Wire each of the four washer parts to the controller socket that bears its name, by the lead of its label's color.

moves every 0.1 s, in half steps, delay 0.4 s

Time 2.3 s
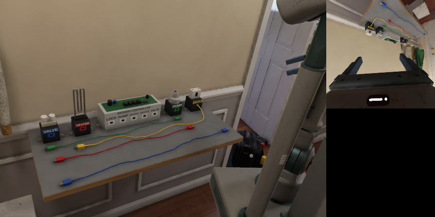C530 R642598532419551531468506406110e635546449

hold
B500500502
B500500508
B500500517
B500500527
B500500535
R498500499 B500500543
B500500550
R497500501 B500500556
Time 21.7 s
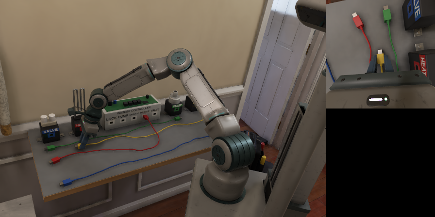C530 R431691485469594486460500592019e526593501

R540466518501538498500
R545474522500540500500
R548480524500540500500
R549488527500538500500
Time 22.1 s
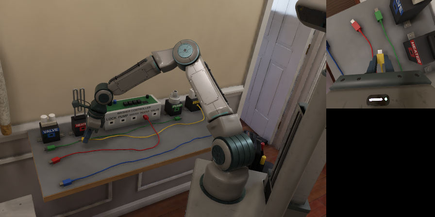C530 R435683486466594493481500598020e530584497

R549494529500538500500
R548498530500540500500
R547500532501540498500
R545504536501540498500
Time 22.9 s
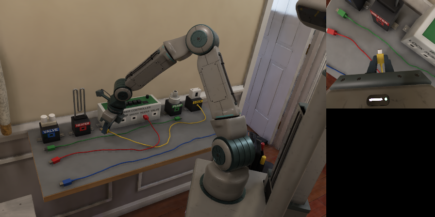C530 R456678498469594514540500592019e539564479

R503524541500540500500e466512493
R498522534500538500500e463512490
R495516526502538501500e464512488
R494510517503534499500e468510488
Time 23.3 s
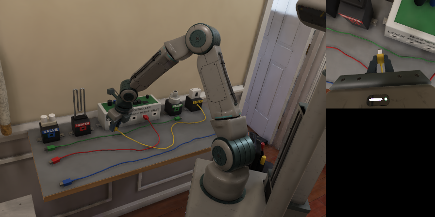C530 R462681507474594521564500577019e537563477

R496506509500528500500e477506487
R500502504500518500500e486502492
hold
hold
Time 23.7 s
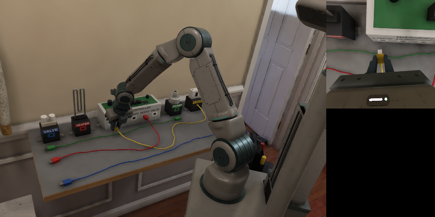C530 R461685512480594527581500559019e531565476

hold
R495502511
R493502521499500502500
R492502523
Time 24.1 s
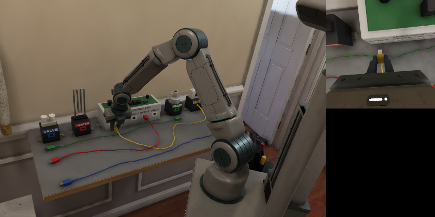C530 R461685513483594530587500550019e528566474

R492500518
R491500516
R491500516
R491500516502502501500
R490500517
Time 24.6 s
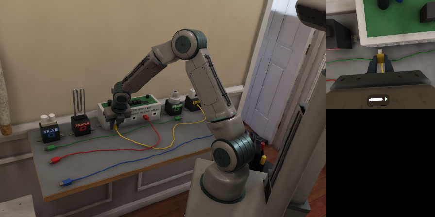C530 R460686517483594529587501550019e528567476

R486500520
R485500524
R486502522505498504500
R491502516
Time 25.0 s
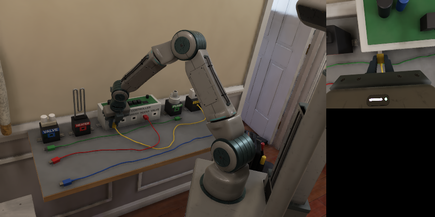C530 R458686520483594530587500549019e527569478

R495502506503500503500
R501500498500500500500
R502500496
R502500496
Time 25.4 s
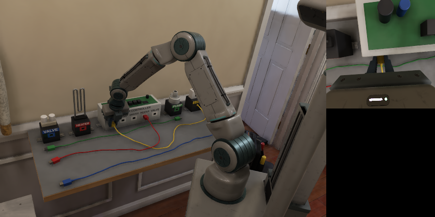C530 R457685521483594530587500550019e526570479

hold
hold
R501500498498500499519
hold
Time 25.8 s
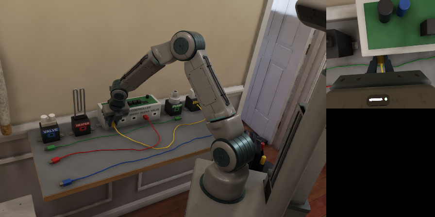C530 R457686521483594530587500550019e527570479

R501500498
hold
hold
hold
R503492497
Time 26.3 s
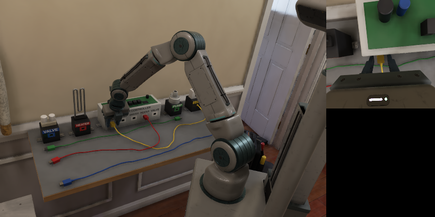C530 R457686521483594529587501550038e527570479

R506482492500498500500
R506472483500488500500
R501466474500478500500
R490466465500470500500
R478472453500464500503
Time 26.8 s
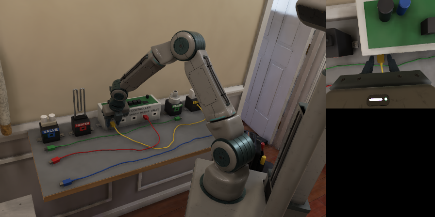C530 R458685520483594529587500550038e527569479

R463482450500462500500
R453494453500460500500
R449500457500462500500e494520524
R446502460499462502500e490524526
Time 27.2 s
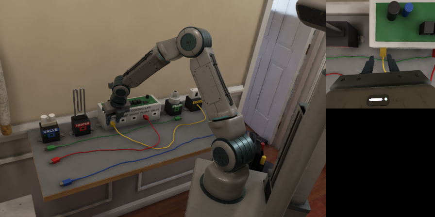C530 R457678514478594526577500564038e533565477

R447502463499462502500e487526525
R445500462500460500500e482528525
R445500462500460500500e481530527
R444502464499462502500e479534528
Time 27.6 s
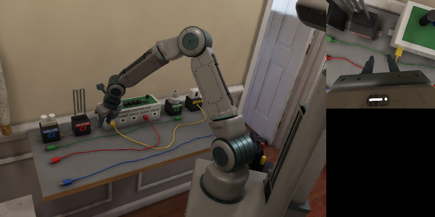C530 R447676504472594519556500583041e532568480

R443502465499462502500e477538527
R443502465500462500500e475542526
R443500465500462500500e471544524
R442500467499462502500e470548522
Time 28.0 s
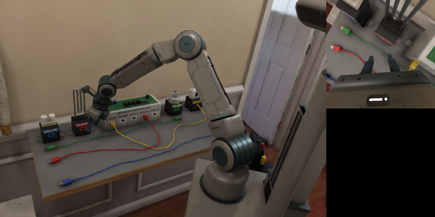C530 R436677497467594510531500595041e528574486

R441500471501462503500e467552520
R442502474502462501500e464556517
R441506475500462500500e457560511
R444512479499462502500
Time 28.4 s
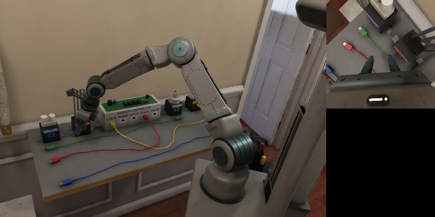C530 R425677490466594502507500600041e523581489

R454518481499460502500
R465522484500462500500
R479522488500466500500
R490518493499472502500
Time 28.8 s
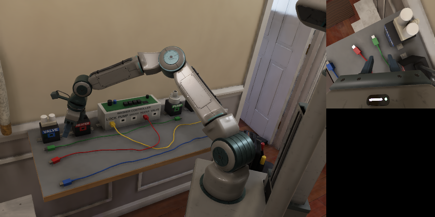C530 R411678484466594491476500597041e513596493

R499508497499484502500
hold
hold
R500500500
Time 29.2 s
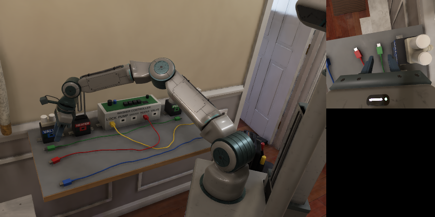C530 R405682481470594483451500587041e508606494

R498504499
R492518494
R483534488500502500500
R482546487
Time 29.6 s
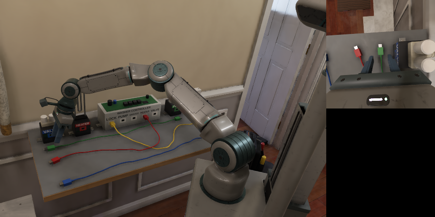C530 R405683481470593481448500585041e508606495

R483544490
R490530493
R494518495
R498506499
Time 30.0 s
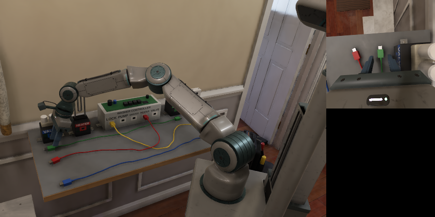C530 R403688479470594481448501586041e506609494

hold
R500500500500500500460
hold
hold
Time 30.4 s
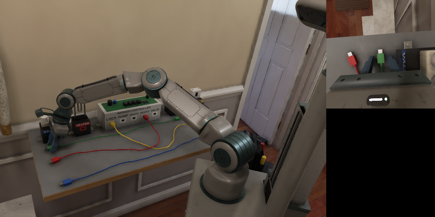C530 R401694478470594481448500586041e503613492

hold
hold
hold
R504488500500502500500
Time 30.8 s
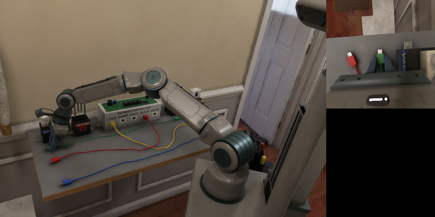C530 R401694478470594481448500586019e503613492

R510474498500504500500
R520456500502512501500e524460506
R529448504500522500500
R545444512500530500500
R562448519500534500500
R574462525500538500500
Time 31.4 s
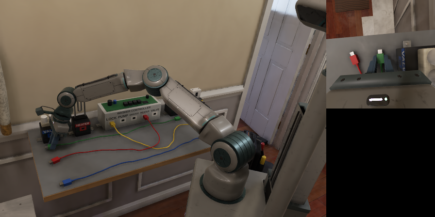C530 R402689478469594483452500588019e505609493

R580478532499538497500
R582490537499538497500
R581496539500538500500
R584500538500538500500e553440485
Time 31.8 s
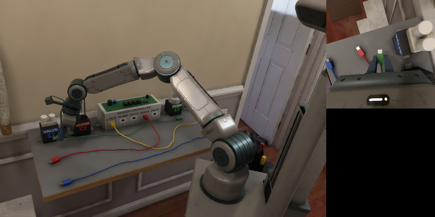C530 R414679482465593491474500597019e517592493

R582500537501538498500e548446480
R581500539501538498500
R582500537500538500500
R584500538500538500500
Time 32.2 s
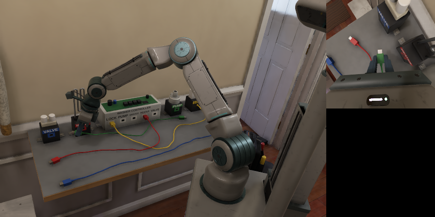C530 R431677489464593501502500600019e528578490

R584500538500538500500
R584500538501538498500
R583500540501538498500
R579504543500538500500
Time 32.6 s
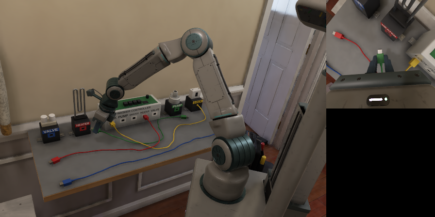C530 R449677497466593510529500596019e537567483

R574510549500538500500
R557520554498538499500
R537526559499538497500
R514528552501538498500
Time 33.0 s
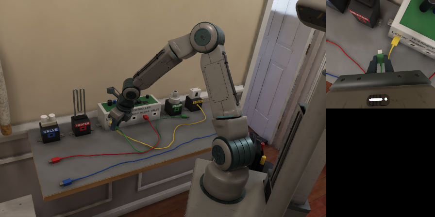C530 R464677504469593518551500586019e542561477

R499524541502536501500e460518502
R493518525502532501500e465514500
R495510515500528500500
R497504507500516500500
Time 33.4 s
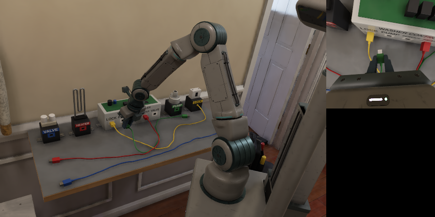C530 R475682517477594526575500566019e540561475

hold
hold
hold
R498500510
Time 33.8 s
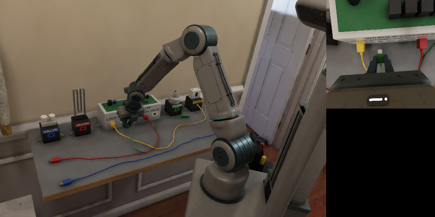C530 R474685520482594530586500550019e534563475

R493500521499500502500
R491502525
R490500517
R490500513502500501500
R492500514
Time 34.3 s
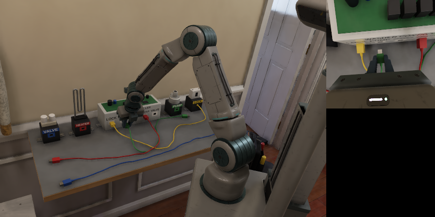C530 R473685522482594530586500550019e534564477

R491500516502500501500
R489500519
R486500522
R485500524501500503500
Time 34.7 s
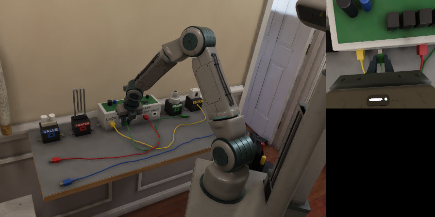C530 R471685526481593531587501550019e534565478

R485502524505500504500
R489502515506500505500
R496500505503500503500
R502500496500498500500
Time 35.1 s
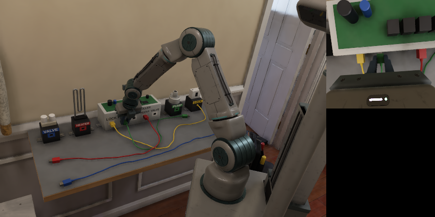C530 R470685528482594530587501550019e534567481

R502500495
R502500496500500500500
R502500496
hold
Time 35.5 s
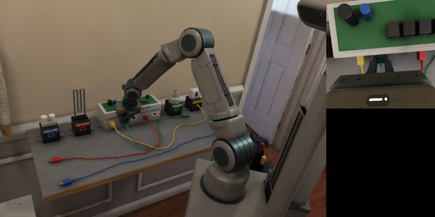C530 R470685528481593531587501550019e534566480

R502500496498500499519
hold
hold
hold
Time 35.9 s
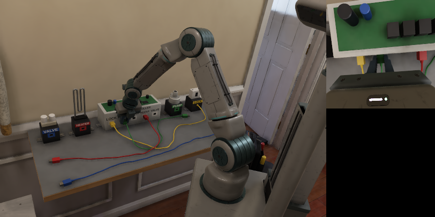C530 R470685528481593531587501550019e534566480

hold
hold
R502490495
R504478486500496500500
R500468471500488500500
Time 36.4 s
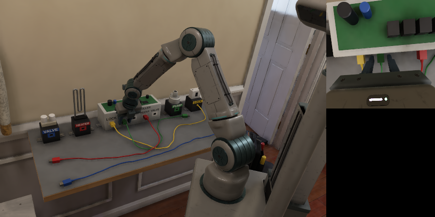C530 R470685528481593530587501550038e534566480

R489464457500478500500
R473470444500470500500
R459478435500464500503
R447488432501462498500
R442496434501462498500e490508507
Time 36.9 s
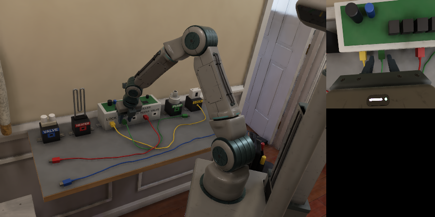C530 R470681524479593529584501555038e538563477

R439500435500462500500
R441502436499464502500
R439502435500462500500
R440502433500462500500
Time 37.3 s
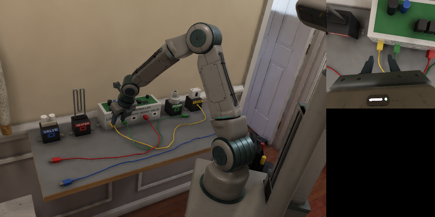C530 R462676512474593524569501572041e538561475

R439502435500462500500
R441500436500462500500
R442500434500462500500e473530521
R442502434500462500500
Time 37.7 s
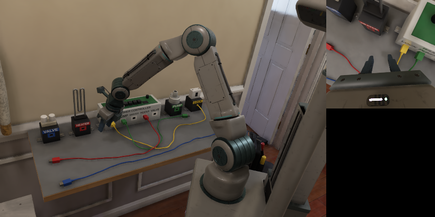C530 R450677499468593517547500588041e534564477

R441502436500462500500
R442502434500462500500
R442506434499464502500
R445510438499464502500
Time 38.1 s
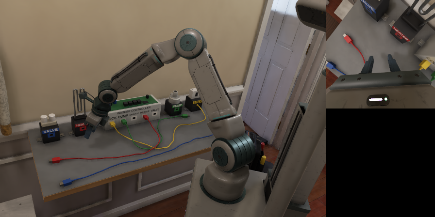C530 R436677483465594506518500598041e527571482

R450516446500462500500
R459522459500462500500
R472522474500466500500
R486518487500474500500e487542525
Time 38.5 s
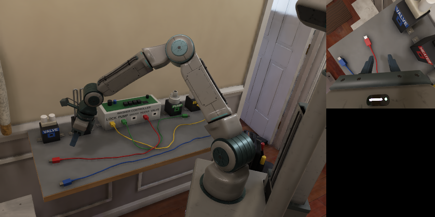C530 R424678470464593497491500600041e518580484

R495510496500484500500e496524518
R500504500e500510509
hold
R501500498
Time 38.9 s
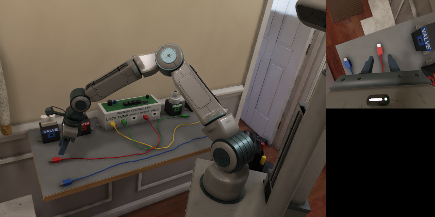C530 R416682462467594488466500594041e513590488

R498502499
R493518497499502502500
R486534496500504500500
R485544495500504500500
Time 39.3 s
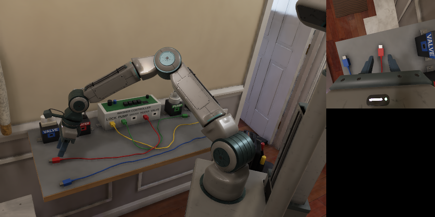C530 R416683462467594487462500592041e513591489

R485542495
R489530495
R495518498
R498506499
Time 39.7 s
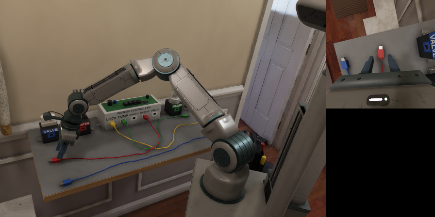C530 R414688461467594487463500593041e509594488

hold
R499500502500500500460
hold
R500500500
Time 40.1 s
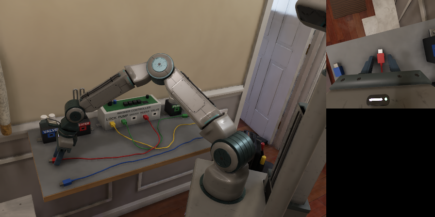C530 R412694460467593487464500593041e507597487

hold
hold
hold
R500492500
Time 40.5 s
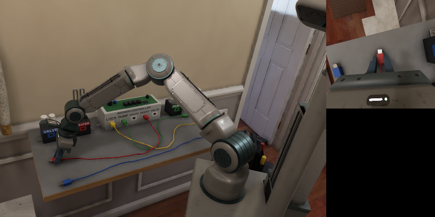C530 R412694461467593487464500593019e507597487

R502484501500504500500
R501472503500512500500
R503464503500522500500
R509458509500530500500
R515454516500534500500
R522456525500536500500
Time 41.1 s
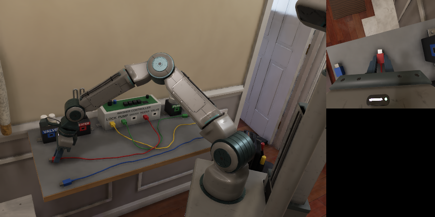C530 R412691461467593488466500594019e507596487

R528466530500538500500
R533476535500538500500e526458481
R536482536500536500500
R539490540501536498500
